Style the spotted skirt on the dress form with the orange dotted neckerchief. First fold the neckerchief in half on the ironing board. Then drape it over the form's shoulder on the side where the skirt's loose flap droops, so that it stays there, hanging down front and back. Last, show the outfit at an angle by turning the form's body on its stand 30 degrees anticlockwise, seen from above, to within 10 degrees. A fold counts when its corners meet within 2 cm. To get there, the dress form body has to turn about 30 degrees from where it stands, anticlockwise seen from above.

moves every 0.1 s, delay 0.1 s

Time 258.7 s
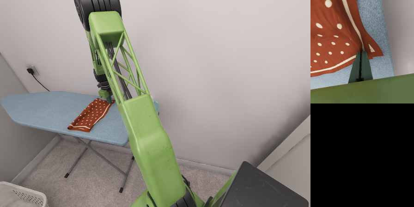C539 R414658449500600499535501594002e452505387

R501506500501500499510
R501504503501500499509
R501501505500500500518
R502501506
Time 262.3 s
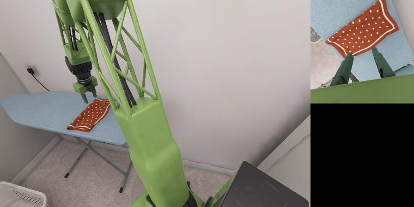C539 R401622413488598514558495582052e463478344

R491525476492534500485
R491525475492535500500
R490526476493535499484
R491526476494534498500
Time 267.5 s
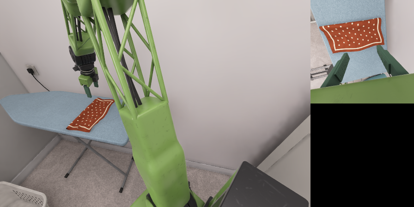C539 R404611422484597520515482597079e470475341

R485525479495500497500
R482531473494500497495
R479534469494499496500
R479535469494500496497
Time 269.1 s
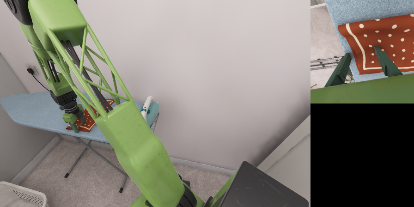C539 R384656391500600500513500599066e432495353

R500505502
R500505503499500500489
R500505502
R501504502499500500492
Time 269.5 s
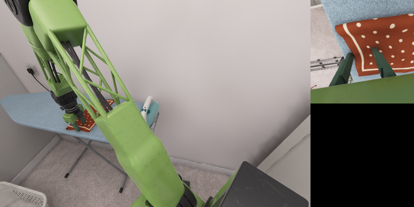C539 R384657393500600501513499599053e431495354

R501505503
R500504503499500500494
R500504504
R501504504499500500494
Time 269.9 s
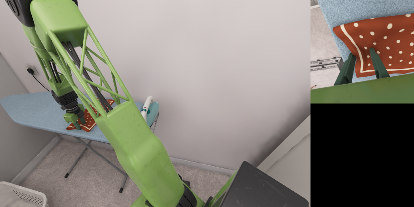C539 R384657394500600501514499599040e431496355

R501504504
R501504503499500500495
R500504503
R500504503500500500494
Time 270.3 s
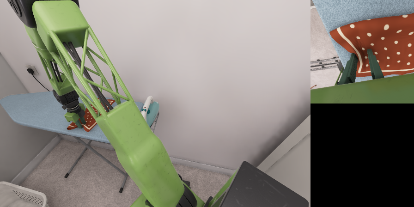C539 R384658395500600500514500599028e431496356

R500505504
R501504503500500500494
R501504504
R501504503499499500494
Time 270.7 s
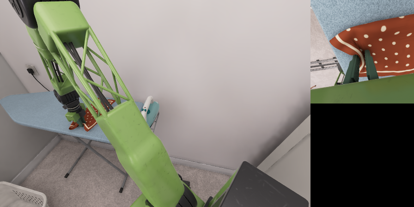C539 R385658397500600501514499599016e431497357

R500505504
R500504504500500500496
R500504504
R500504505
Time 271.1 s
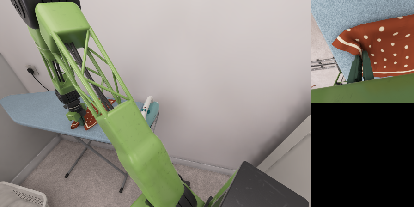C539 R385659398500600500513500599004e431498358

R500503505500500500495
R501503505
hold
R500502502
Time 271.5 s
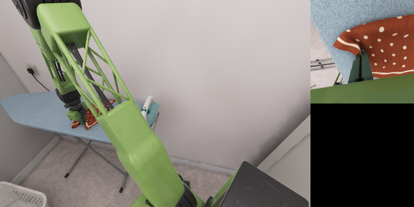C539 R385659399500600500513500599002e431498359

R500501501
R500500501
hold
R500499501
hold
R500499500
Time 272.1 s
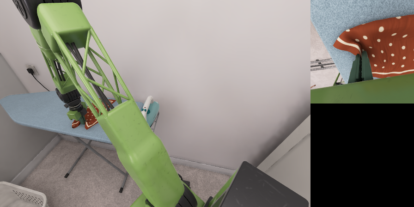C539 R385659400500600500513500599002e432498359

hold
hold
hold
R501490502
R501480504
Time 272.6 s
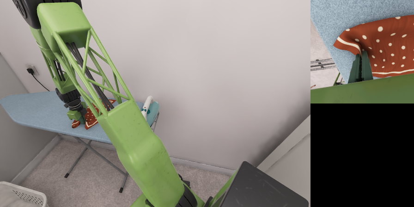C539 R385658400500600500513500599002e432498359

R501475504
R500478504499500500500
R500486503
R500495501
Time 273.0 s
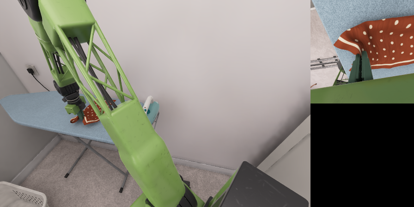C539 R385648402500600500513500599002e437493356

hold
hold
hold
hold
hold
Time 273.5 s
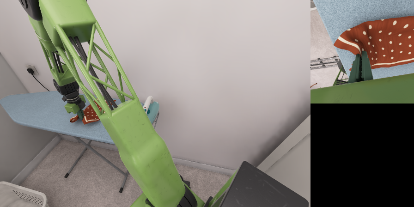C539 R385648402500600500513500599002e438493355

R501491504501500501500
R502479509503500502500
R504466514504500504500
R504458517505500505500
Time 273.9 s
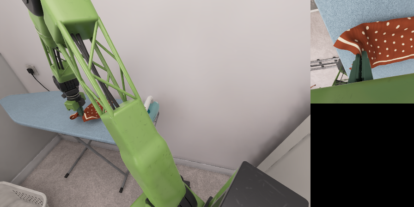C539 R386642404498600502513498599002e441490354

R505453519506500505500
R505452518506500505500
R504452516505500505500
R503450513505500505500
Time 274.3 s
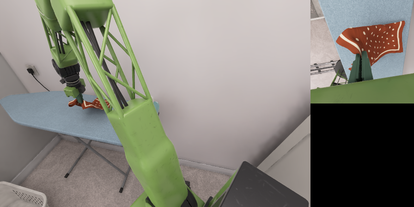C539 R388622412490599510513491599002e454482346

R501449507505500504500
R500449503505500504500
R499449501504500504500
R501450501504501504500
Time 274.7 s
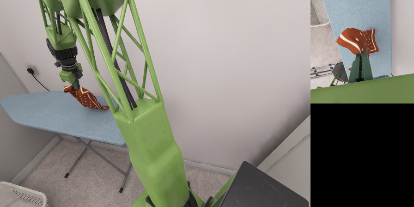C539 R388599415483597517514485598002e465475337

R507451500503504504500
R515454499502507504500
R528463498500514505500
R539474497499520505500
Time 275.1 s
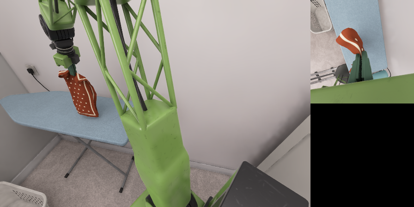C539 R393579415479595522523483596002e477469326

R546480495498522505500
R548483495497523505500
R549484496497524505500
R549485496497524505500
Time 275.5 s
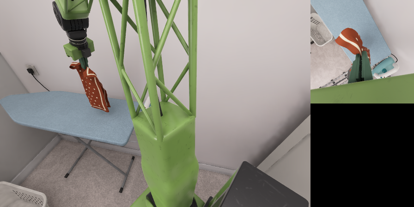C539 R413570413479594526555489583002e491465315

R548485495497524505500
R546486496497523505500
R538488497498519504500
R527492497498513502500
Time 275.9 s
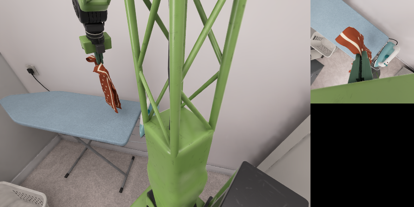C539 R433563411481594529581498559002e503463303

R514496498499507501500
hold
hold
hold
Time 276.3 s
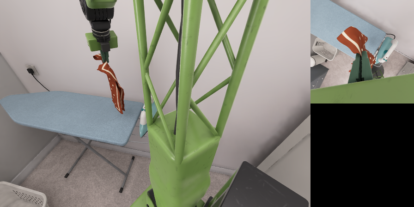C539 R439562410482594530586500552002e506462299

hold
hold
hold
hold
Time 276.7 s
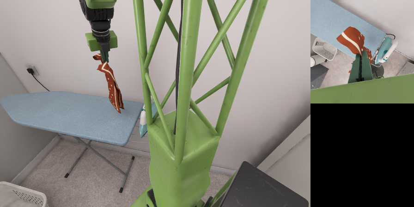C539 R438562410482594530586500552002e506462299

hold
R500499500
R500496500e500497500
R500493500e500493501
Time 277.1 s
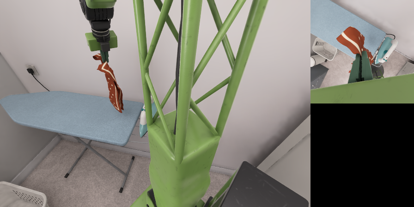C539 R438562410482594530586500552002e506462299

R500490500e499489501
R500487500e499486501
R500484500e500483501
R500481500e500481501
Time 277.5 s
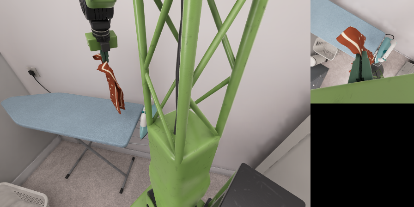C539 R438562410482594530586500552002e506463299

R500478500e500480500
R500475500e501479499
R500474500e501479499
R500477500e500479500
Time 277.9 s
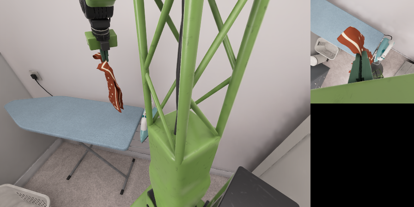C539 R438561410482594530586500552002e506463299

R500479500e500479500
R500480500e500479501
R500480500e500479501
R500479500e500479500
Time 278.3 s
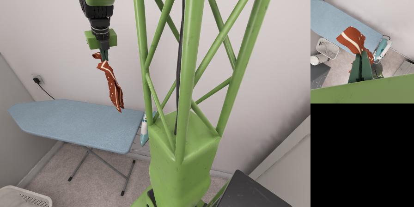C539 R438560410482594530586500552002e506463299

R500479500e500479500
R500478500e500479500
R500479500e500479500
R500479500e500479500
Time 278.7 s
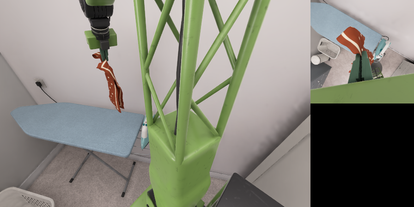C539 R438560411482594530586500552002e506463299

R500480500e500479500
R500480500e500479501
R500479500e500479500
R500479500e500479500
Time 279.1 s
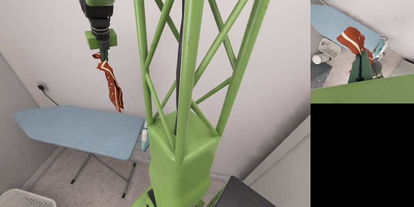C539 R438560410482594530586500552002e506463299

R500480500e500479500
R500479500e500479500
R500479500e500479500
R501480500e500479500
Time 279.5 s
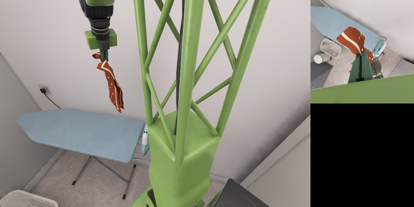C539 R438560411482594530586500552002e506463299

R500479500e500479500
R500479500e500479500
R500478500e500479500
R500480500e500479500
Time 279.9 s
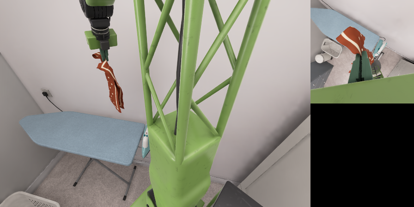C539 R438560410482594530586500552002e506463299

R500479500e500479500
R500479500e500479500
R500479500e500479500
R500479500e500479500
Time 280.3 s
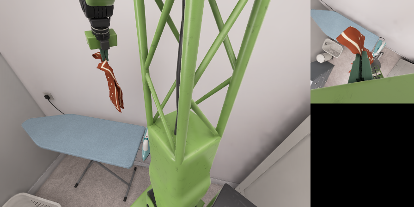C539 R438560410482594530586500552002e506463299

R500478500e500479500
R500479500e500479500
R500480500e500479501
R500479500e500479500
